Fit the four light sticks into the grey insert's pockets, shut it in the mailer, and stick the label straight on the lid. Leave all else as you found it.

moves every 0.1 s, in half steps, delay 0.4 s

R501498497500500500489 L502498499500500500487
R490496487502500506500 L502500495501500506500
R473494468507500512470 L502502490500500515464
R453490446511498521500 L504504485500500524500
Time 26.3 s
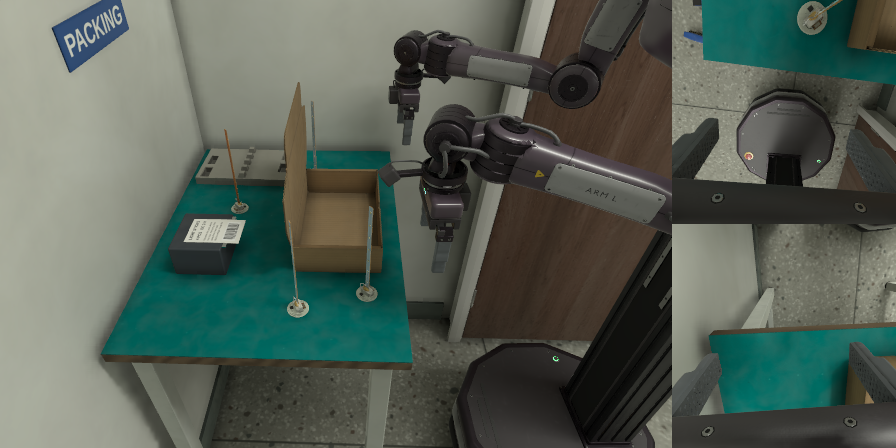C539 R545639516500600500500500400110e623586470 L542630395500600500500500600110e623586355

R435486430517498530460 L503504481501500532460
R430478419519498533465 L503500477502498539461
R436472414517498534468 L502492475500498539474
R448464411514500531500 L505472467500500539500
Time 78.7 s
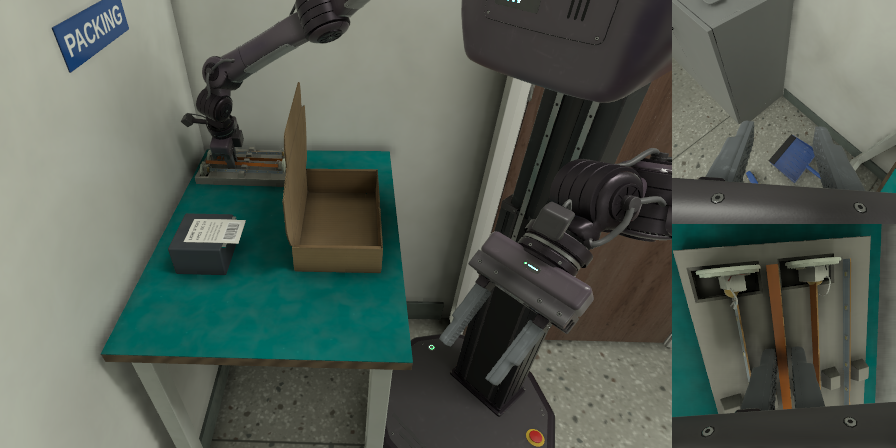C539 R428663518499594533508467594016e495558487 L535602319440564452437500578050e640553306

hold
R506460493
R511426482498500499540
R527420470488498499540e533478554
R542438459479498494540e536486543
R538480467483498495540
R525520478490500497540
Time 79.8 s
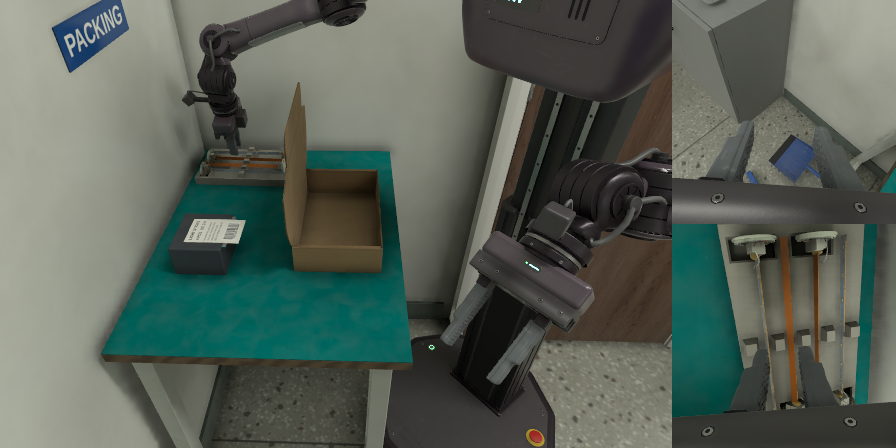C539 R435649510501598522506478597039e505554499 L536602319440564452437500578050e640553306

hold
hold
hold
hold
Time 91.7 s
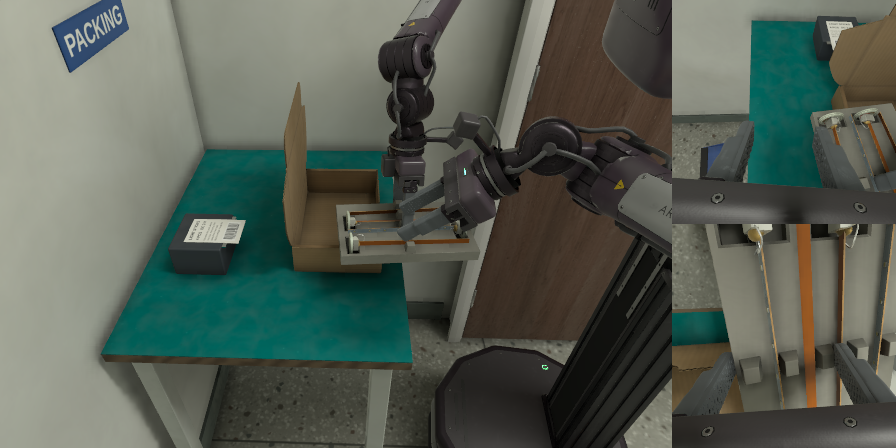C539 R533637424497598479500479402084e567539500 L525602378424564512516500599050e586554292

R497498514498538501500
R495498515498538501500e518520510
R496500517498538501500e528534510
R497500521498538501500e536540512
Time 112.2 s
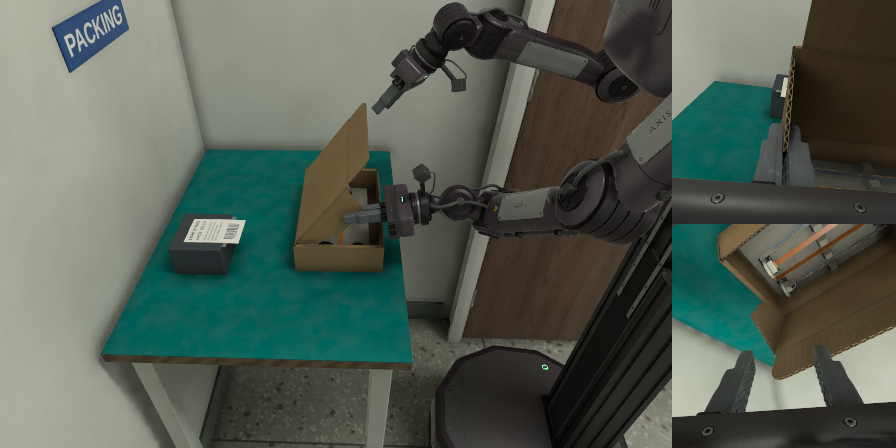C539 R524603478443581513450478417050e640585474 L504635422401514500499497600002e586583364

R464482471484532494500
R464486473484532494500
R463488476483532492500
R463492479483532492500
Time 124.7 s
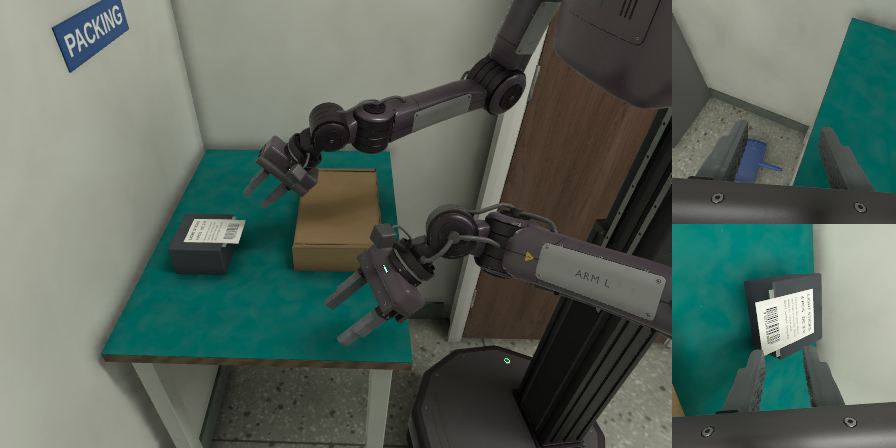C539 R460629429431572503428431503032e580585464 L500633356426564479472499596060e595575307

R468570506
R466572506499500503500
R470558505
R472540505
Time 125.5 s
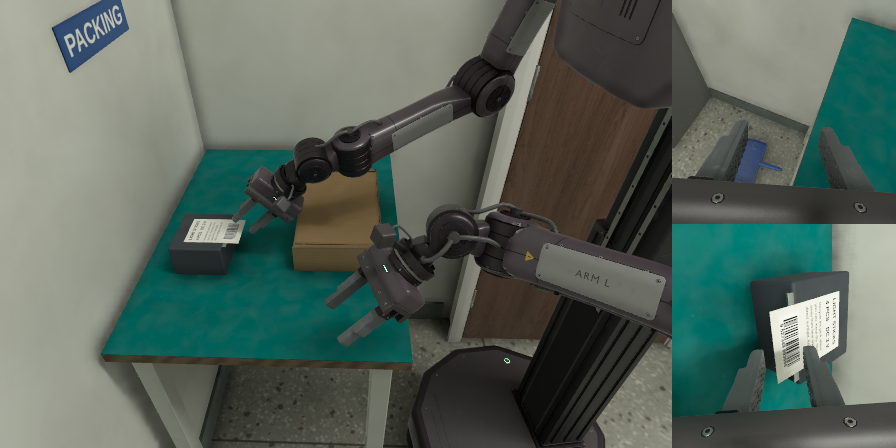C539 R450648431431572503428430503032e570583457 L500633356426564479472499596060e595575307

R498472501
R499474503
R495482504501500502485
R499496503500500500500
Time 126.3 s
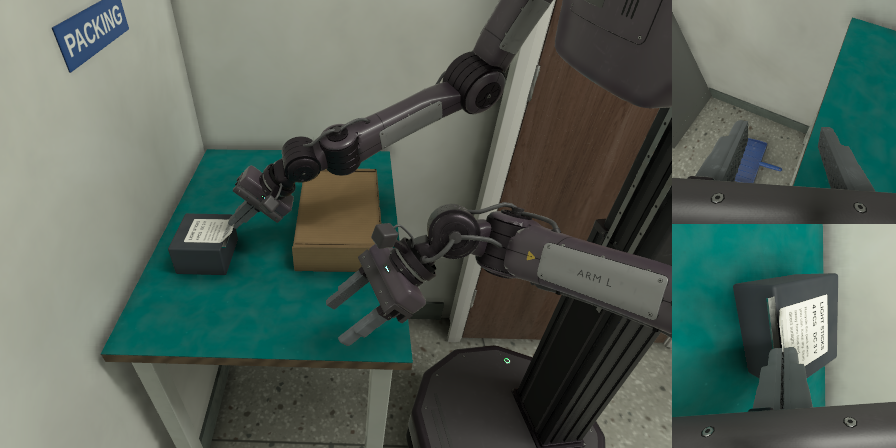C539 R446646431431572503428431503000e567582457 L500633356426564479472499596060e595575307

hold
R504478501
R507456502
R509438501
R511426501
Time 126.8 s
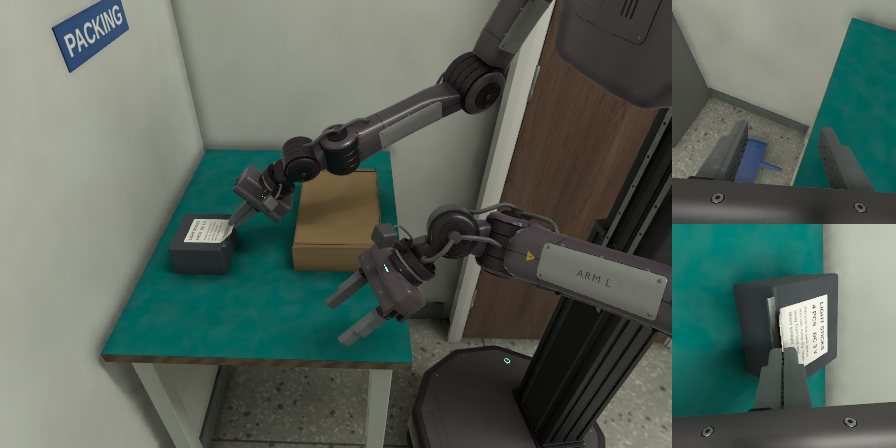C539 R446646431431572503428430503000e567582457 L500633356426564479472499596060e595575307

R516424503e510504518
R523430507e514504525
R541442516
R561458527
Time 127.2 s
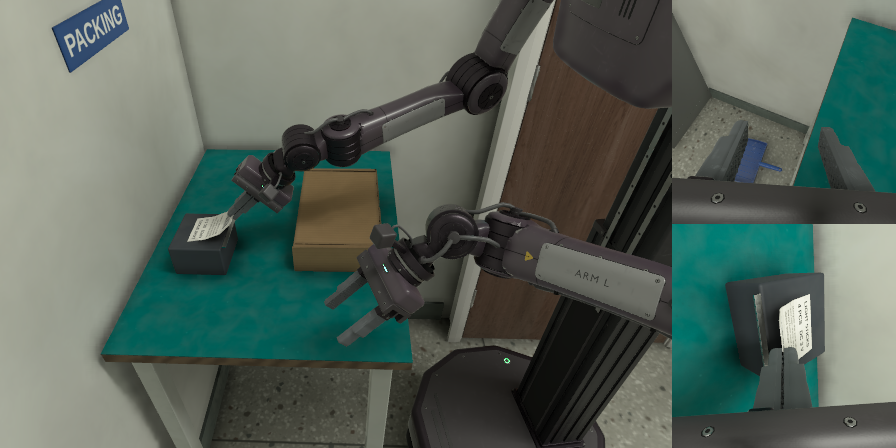C539 R447635431431572503428431503000e570583459 L500633356426564479472499596060e595575307

R583476537
R597490543
R602502545e593500548
R600512546e595490548
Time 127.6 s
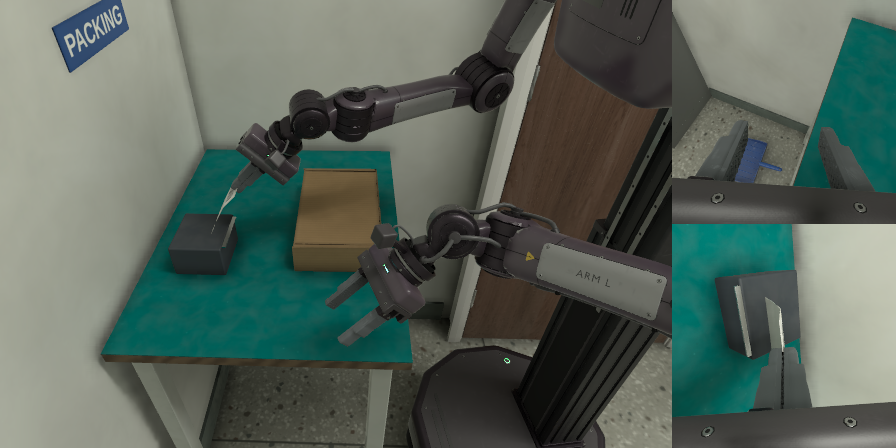C539 R454621433431572503428431503000e578585466 L500633356426564479472499596060e595575307

R599518547e597482541
R598518545e598474538
R595516541501500502500e593468536
R587512538e586462534
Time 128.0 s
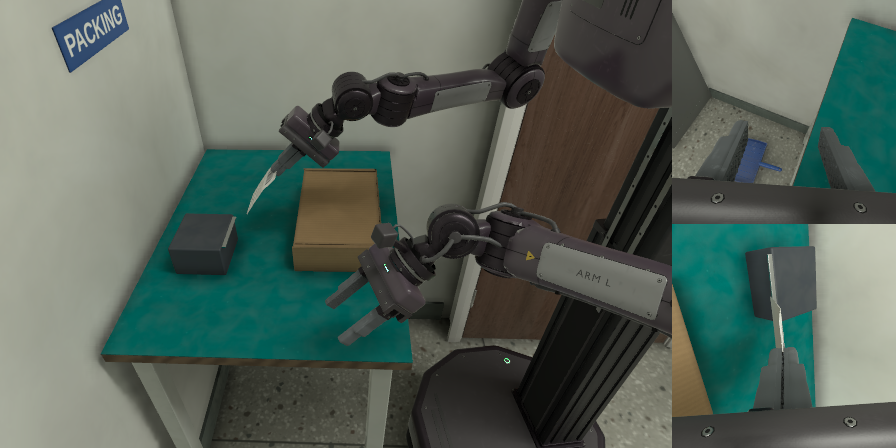C539 R475620443431572503428431503000e600585476 L500633356426564479472499596060e595575307

R566506530499498504500
R541502518500498506500
R521500508
hold
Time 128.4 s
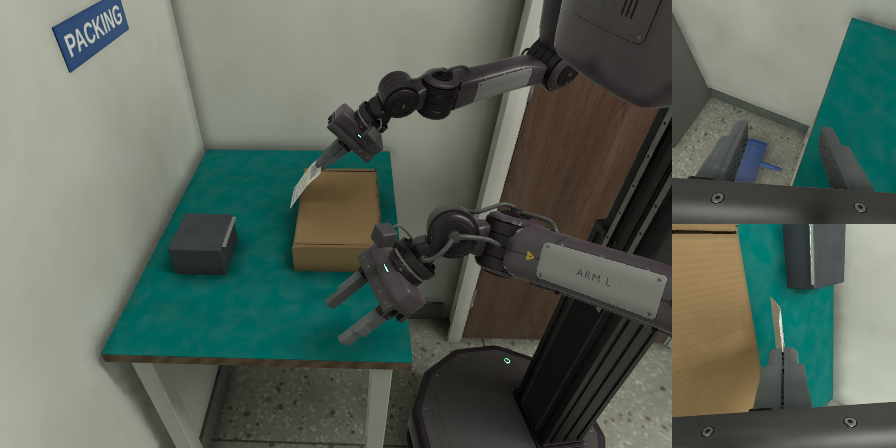C539 R497624452430571503429430503000e621577484 L500633356426564479472499596060e595575307

hold
hold
R502516499
R504534499
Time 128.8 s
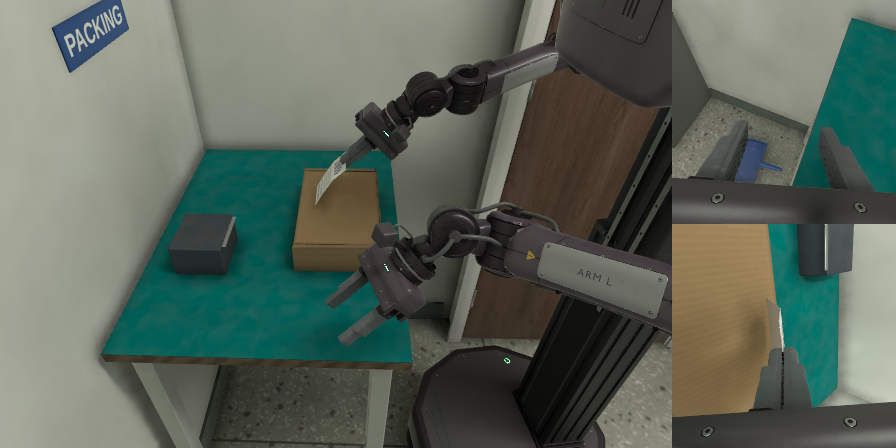C539 R504624456428569502431428502000e627574487 L500633356426564479472499596060e595575307

R508540500
R516540499
R527538498e509496501
R531536499e511492503
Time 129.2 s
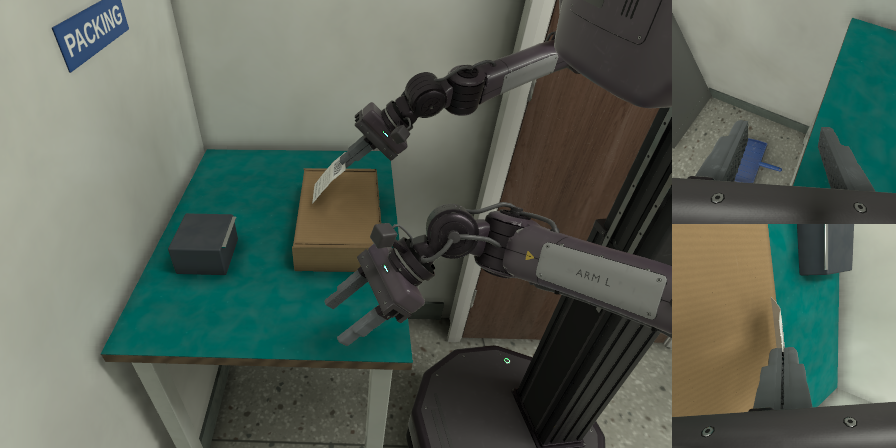C539 R504627456428570502431428502000e627574486 L500633356426564479472499596060e595575307

R532536501e510494499
R525536500e507498496
R518534498500500506500e506500494
R512530498502500512500e504500492
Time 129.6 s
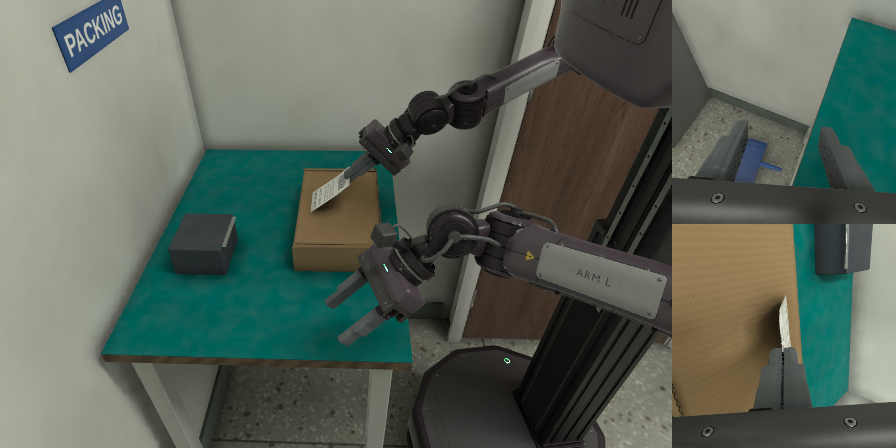C539 R508636455428569502431428502000e629573486 L500633356426564479472499596060e595575307

R508520500502500512500
R504512501500500508514
R504506499499500504500
R502500499
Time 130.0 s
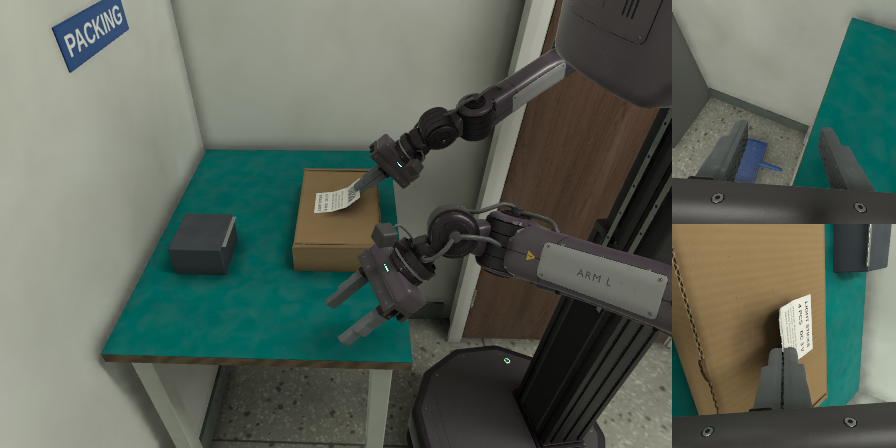C539 R513644455426567502433426502000e631573484 L500633356426564479472499596060e595575307

hold
hold
hold
hold
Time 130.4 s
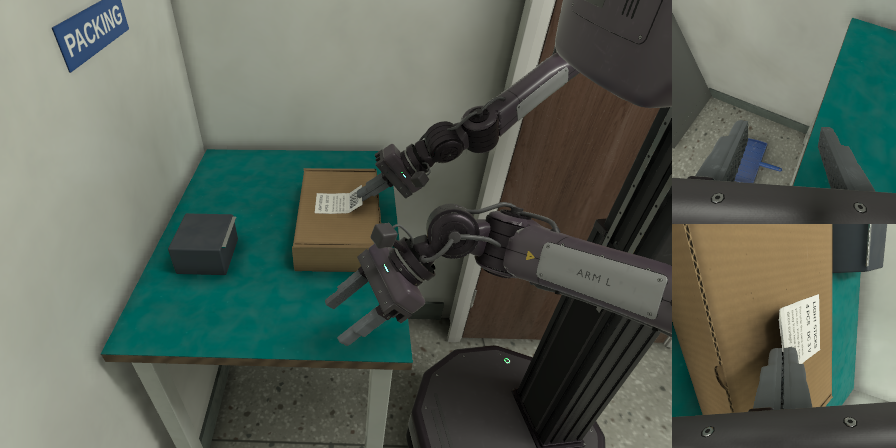C539 R513646455422563502437422502002e631573484 L500633356426564479472499596060e595575307

hold
R511498501
R521496500
R529494499
R535490499500500500497
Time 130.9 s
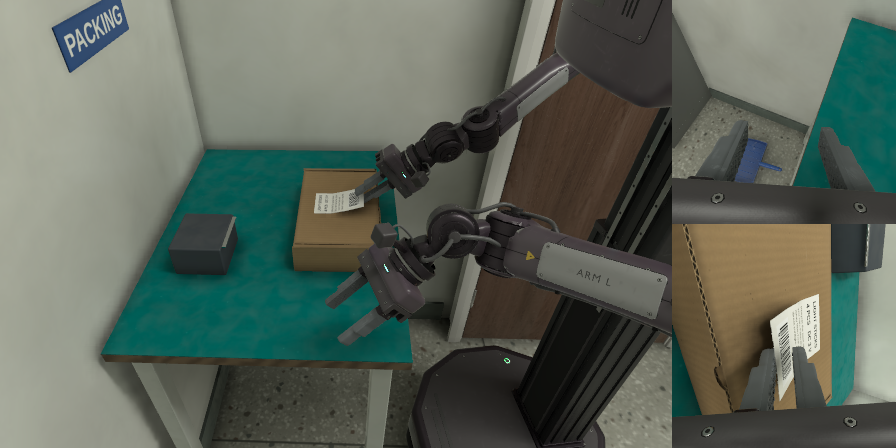C539 R513646455422563502437422502014e631573484 L500633356426564479472499596060e595575307

R533480498501500496500
R516472499501500491486
R475482501500500485500
R434496502499500484500
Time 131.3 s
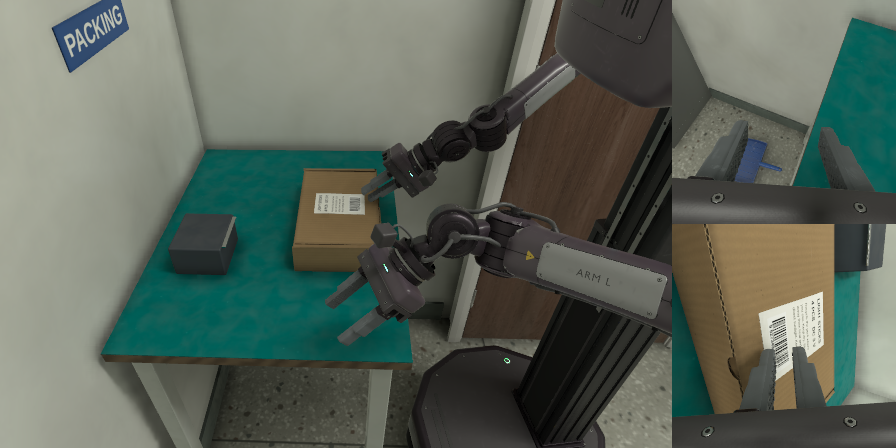C539 R519645455422563502437422502014e635570484 L500633356426564479472499596060e595575307

R415510504500500487500e427546494
R415518502499500490500e424544490
R419520502500500492500e426538484
R427520502500500494500e429532480
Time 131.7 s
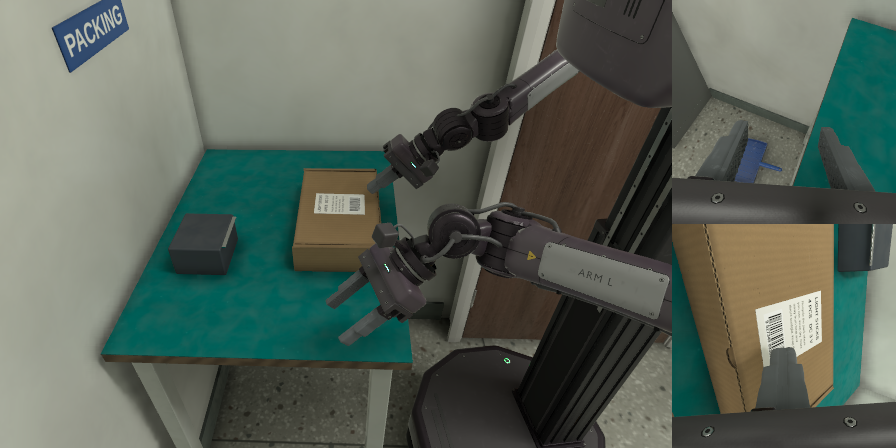C539 R514642455429570502430429502000e631572485 L500633356426564479472499596060e595575307

R448514502499500496500
R471510501
R487516500
R497524499500500500500
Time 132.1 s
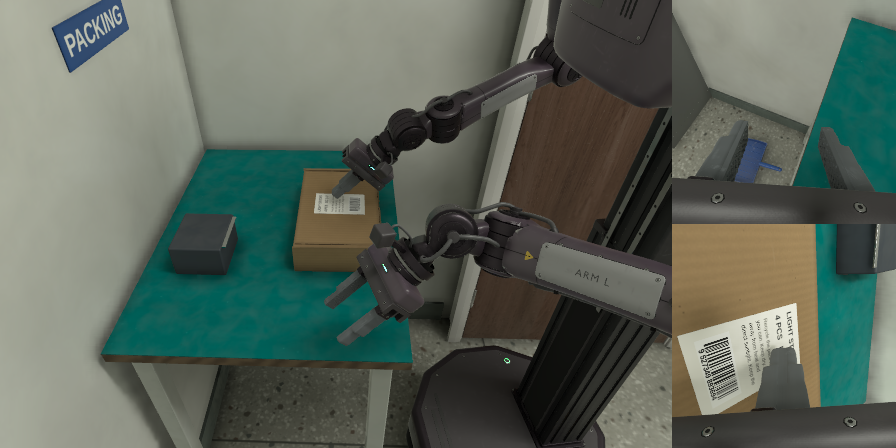C539 R494647456434575502425434502000e615581481 L500633356426564479472499596060e595575307

R502518499
R504504499
R504494499
R510484499
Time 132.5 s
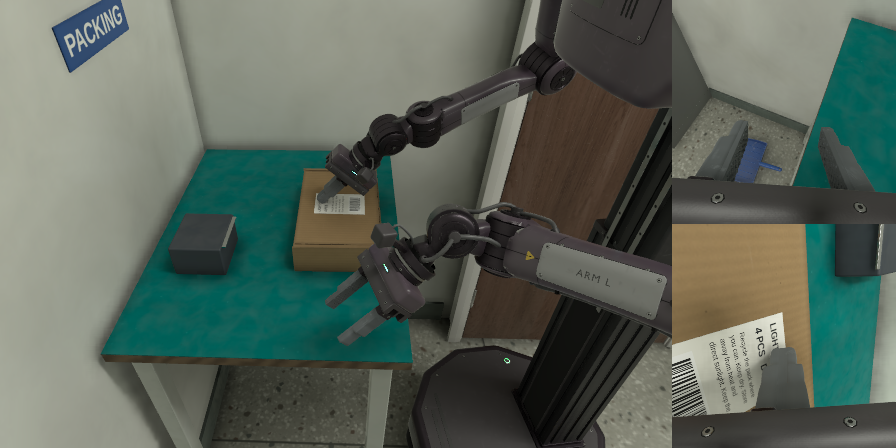C539 R491650456434575502425434503000e610583479 L500633356426564479472499596060e595575307

R540482500
R566490498e550480518
R552508498
R519522500
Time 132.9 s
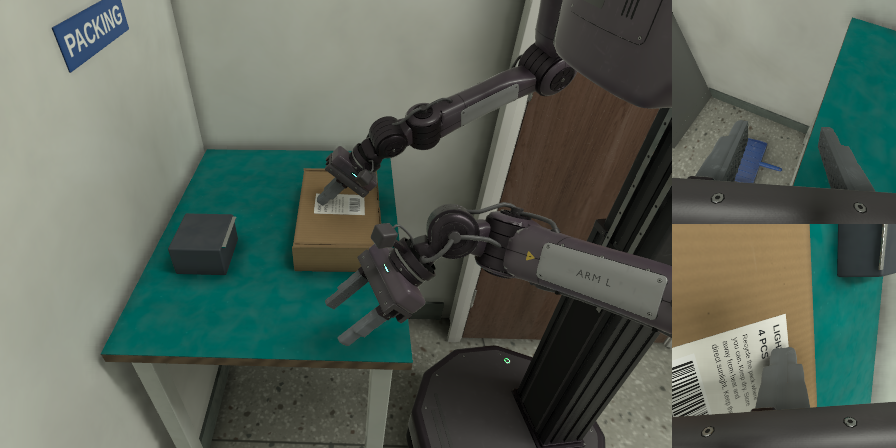C539 R491649456434575502425434503000e611582479 L500633356426564479472499596060e595575307

R500520500
R496504499
R498494501
R504484501
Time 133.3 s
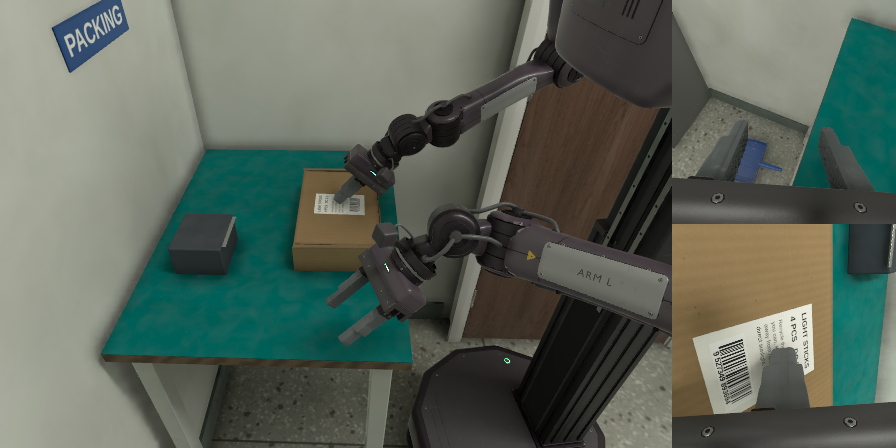C539 R501651456434575502425434503000e618580481 L501633356426564479472499596060e595575307

R535482499
R566490498
R552508498e528484510
R518522498
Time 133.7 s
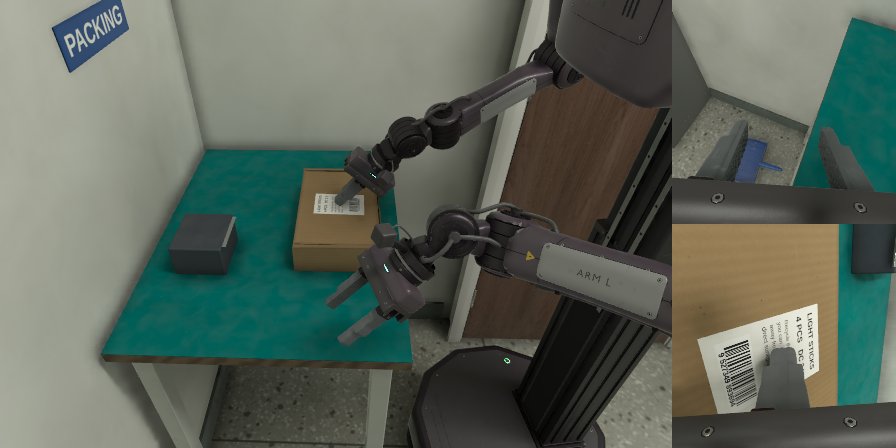C539 R501649456434575502425434503000e619579482 L500633356426564479472499596060e595575307

R499518498
hold
hold
R500504500
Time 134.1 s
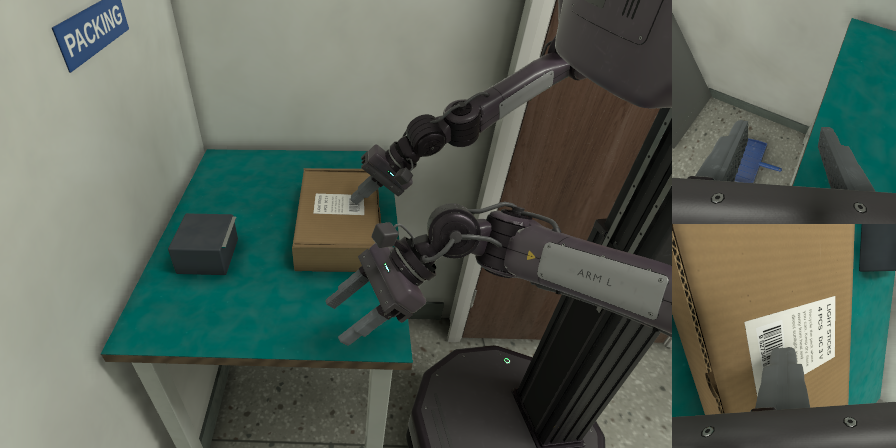C539 R510651455434575502425434503000e625576483 L501633356426564479472499596060e595575307

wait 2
R506470500500500500518
R513432500500500500540
R527408500500500500540e534470523
R542404499500500500540e540462527
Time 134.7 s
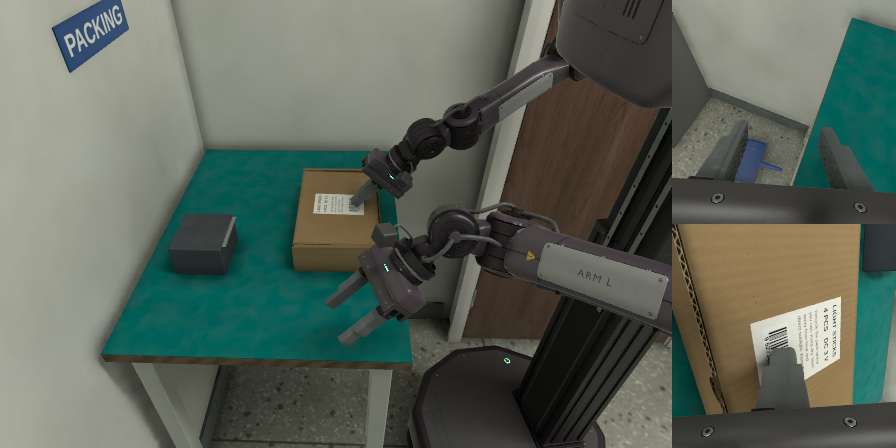C539 R510651455434575502425434503000e625576483 L500633356426564479472499596060e595575307

R544414499500500500540e538464522
R535432499500500500540
R518462498500500500540
R504488499500500500528
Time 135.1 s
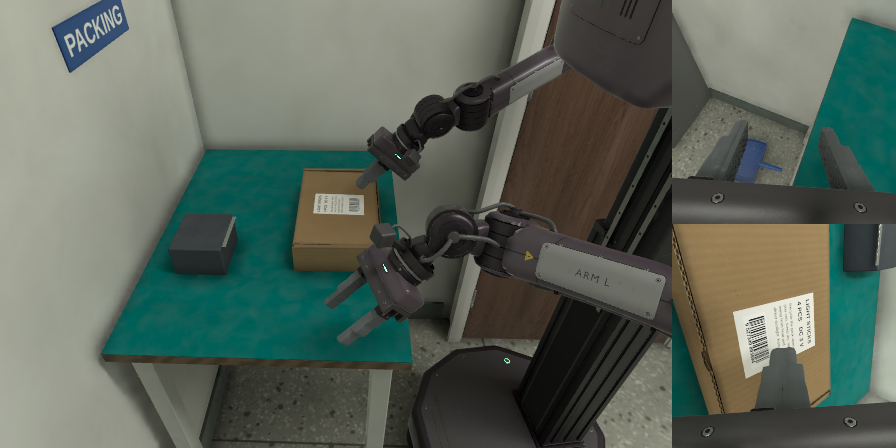C539 R515633455434575502425434503013e632570487 L500633356426564479472499596060e595575307

hold
hold
hold
hold
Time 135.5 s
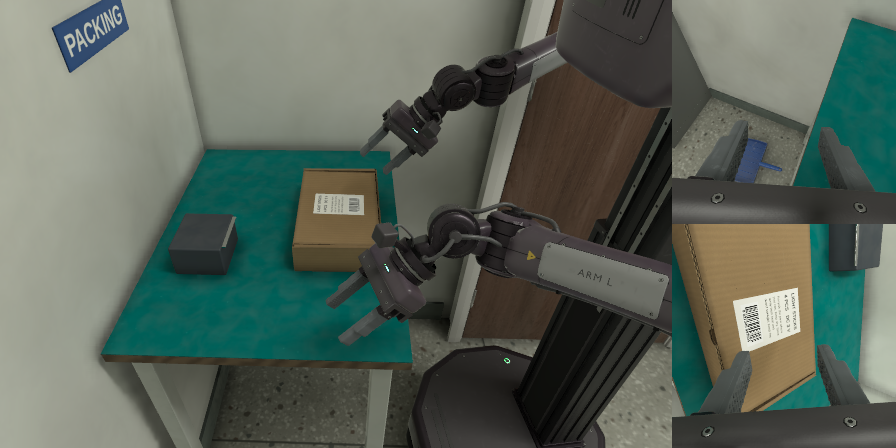C539 R520624455434576502425434503069e637566489 L500633356426564479472499596060e595575307

hold
hold
hold
hold
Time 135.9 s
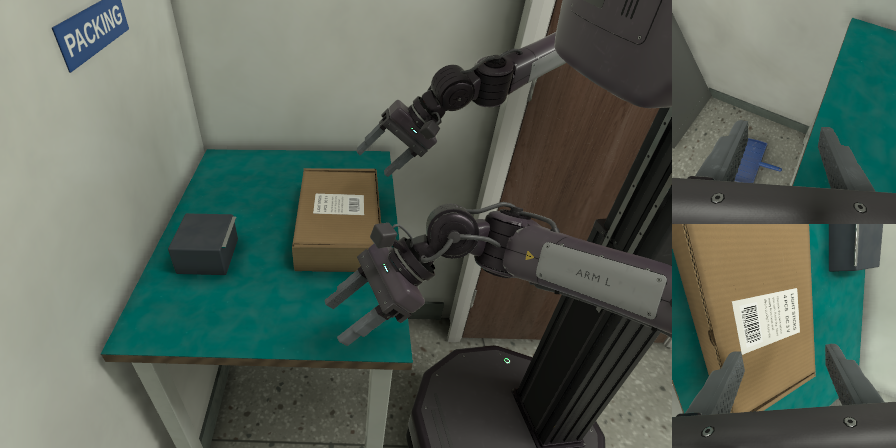C539 R520624455434575502425434503069e637566489 L500633356426564479472499596060e595575307

hold
hold
hold
hold
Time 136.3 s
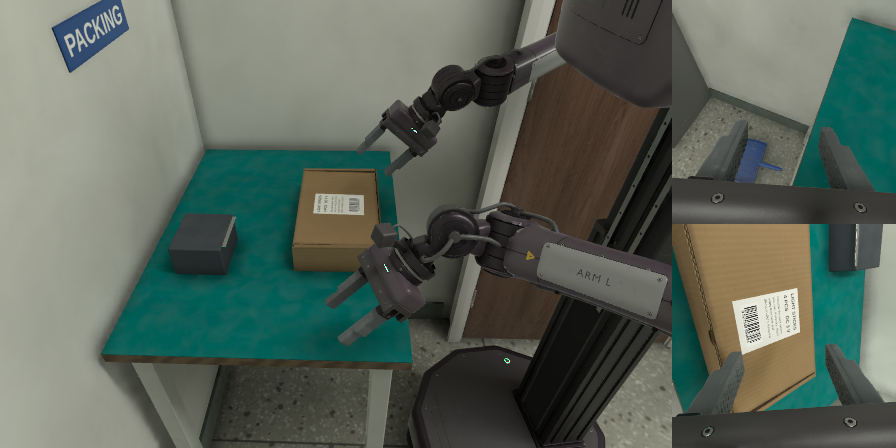C539 R520624455434575502425434503069e637566489 L500633356426564479472499596060e595575307

hold
hold
hold
hold
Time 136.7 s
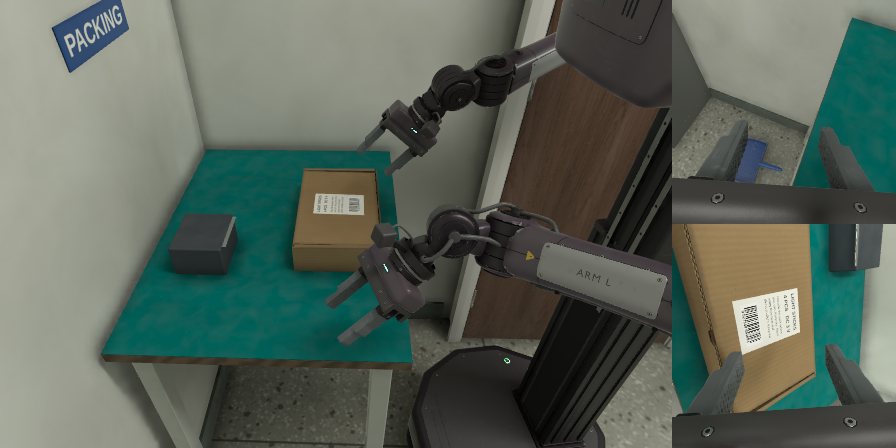C539 R520624455434575502425434503069e637566489 L500633356426564479472499596060e595575307

done
